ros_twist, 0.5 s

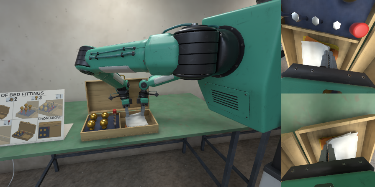R 614 161 58, -8 12 -99, -97 21 10, 3. L 631 265 62, -13 -7 -99, 97 -23 -11, 3. Base. Camera -212 520 494, 88 -37 -30, -39 -92 -2

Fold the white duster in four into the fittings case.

right_twist: {linear: {x: 0.000, y: 0.000, z: 0.000}, angular: {x: 0.00, y: 0.00, z: 0.00}}
right_gripper: {position: 0.019}
left_twist: {linear: {x: 0.000, y: 0.001, z: 0.000}, angular: {x: -0.01, y: 0.00, z: 0.00}}
left_gripper: {position: 0.020}
cmd_vel: {linear: {x: 0.000, y: 0.000}, angular: {z: 0.000}}
